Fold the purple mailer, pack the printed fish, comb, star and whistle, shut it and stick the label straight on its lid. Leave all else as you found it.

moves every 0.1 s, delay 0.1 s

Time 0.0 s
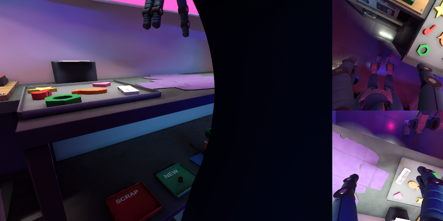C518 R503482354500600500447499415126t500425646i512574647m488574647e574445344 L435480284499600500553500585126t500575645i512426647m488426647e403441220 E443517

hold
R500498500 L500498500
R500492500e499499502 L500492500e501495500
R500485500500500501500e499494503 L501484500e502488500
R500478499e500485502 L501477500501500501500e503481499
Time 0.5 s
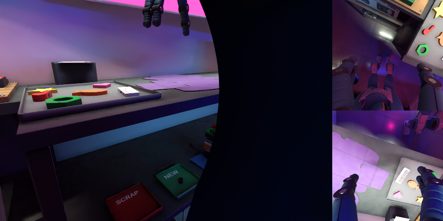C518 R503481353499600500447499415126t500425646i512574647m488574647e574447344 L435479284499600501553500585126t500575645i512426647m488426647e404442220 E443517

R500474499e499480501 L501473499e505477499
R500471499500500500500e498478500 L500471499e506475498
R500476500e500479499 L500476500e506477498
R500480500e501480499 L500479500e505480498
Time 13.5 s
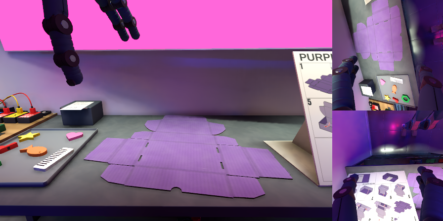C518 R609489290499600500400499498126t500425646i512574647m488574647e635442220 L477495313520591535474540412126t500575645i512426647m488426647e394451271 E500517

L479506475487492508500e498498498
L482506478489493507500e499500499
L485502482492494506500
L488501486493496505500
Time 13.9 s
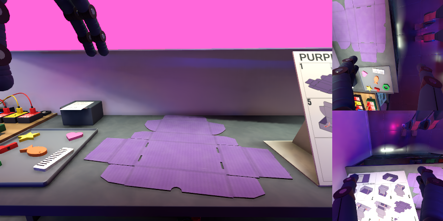C518 R609489290499600500400499498126t500425646i512574647m488574647e635442220 L468498302507598520483521404126t500575645i512426647m488426647e393450270 E500517

L492501490495497504500
L496500495
L499500498499500501500
L500500500
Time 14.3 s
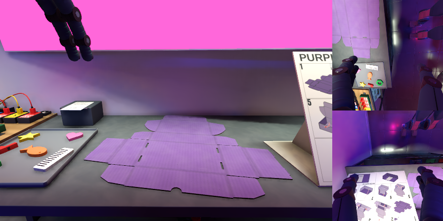C518 R609489290499600500400499498126t500425646i512574647m488574647e635442220 L465498298502599514486514402126t500575645i512426647m488426647e392449269 E500517

hold
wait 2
R499500500
R497501500500500502500
R493502501501499504500
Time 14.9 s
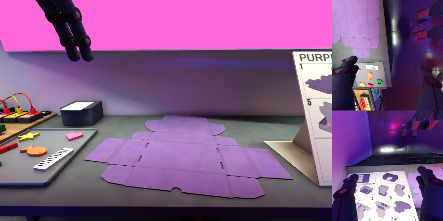C518 R608489290499600500400499498126t500425646i512574647m488574647e635442220 L465498298502599514485514402126t500575645i512426647m488426647e393449269 E500517

R490503502502499506500
R487503502502498508500
R483503502502498510500
R479502503503498513500
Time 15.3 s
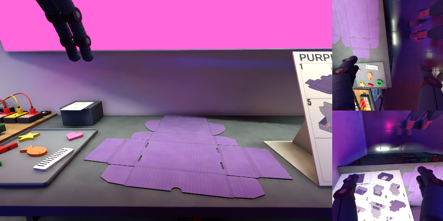C518 R604490291490600502401490496126t500425646i512574647m488574647e635443220 L465498298502599514485514402126t500575645i512426647m488426647e393449269 E500517

R475501504504498515500
R471500505504498517500
R469498505505499518500
R466495506505500520500
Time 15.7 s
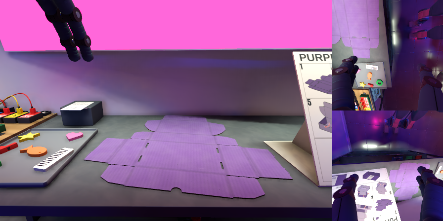C518 R593491293469595506405470492126t500425646i512574647m488574647e636445219 L465498298502599514485514402126t500575645i512426647m488426647e393449270 E500517

R464491507505500523500e506510499
R463488508505500524500e506512500
R461483510506502526500e505514501
R461479511505503527500e505512503
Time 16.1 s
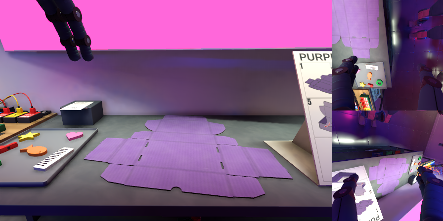C518 R577487296441579513420442489126t500425646i512574647m488574647e638448218 L465498298502599514485514402126t500575645i512426647m488426647e393449270 E500517

R464477511503505527500e504514504
R466473514503506528500e504515505
R469473517501508528500e504516507
R473470519500509528500e502513510
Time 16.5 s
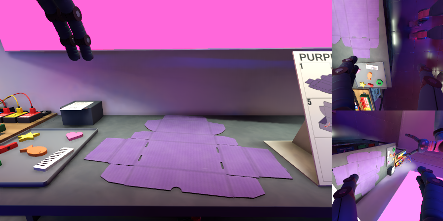C518 R560476301415548522449415490126t500425646i512574647m488574647e639453220 L465498298502599514485514402126t500575645i512426647m488426647e393449270 E500517

R476472521497510527500e502513511
R480476524494512526500e501513513
R483480526492513524500e500510514
R486485528489514522500e499508516
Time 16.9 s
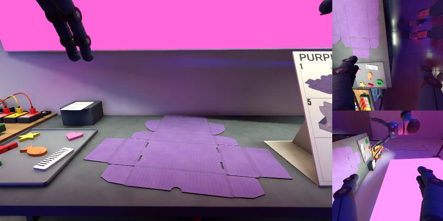C518 R550463310407513535486401499126t500425646i512574647m488574647e640459225 L465498298502599514485514402126t500575645i512426647m488426647e393449270 E500517

R488492529486515519500e497508517
R488502530483516516500e496505519
R488510528481516512500e495501519
R488521525478515507500
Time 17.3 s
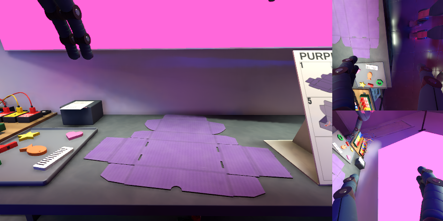C518 R544459324416496554517403520126t500425646i512574647m488574647e639462233 L465498298502599514485514402126t500575645i512426647m488426647e393449270 E500517

R488532522475515503500
R490536516474515499500e492499521
R492538509474514496500e492496519
R496539503474512492500e491493518
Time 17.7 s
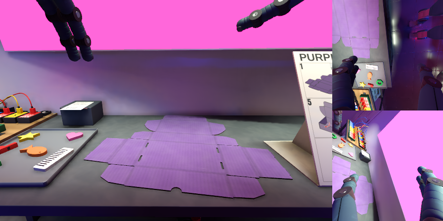C518 R540471333430514570530417546126t500425646i512574647m488574647e635462242 L465498298502599514485514402126t500575645i512426647m488426647e393449270 E500517

R499534498476511490500e491491516
R503533493477511489500
R505527489479510488500
R507523485480508487500
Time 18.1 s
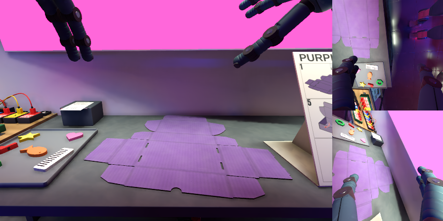C518 R539488333447548570531434569126t500425646i512574647m488574647e631459249 L465498298502599514485514402126t500575645i512426647m488426647e393449269 E500517

R509519482480506487500
R510514480481505487500
R510511478483504488500
R510508477484503488500e493497510
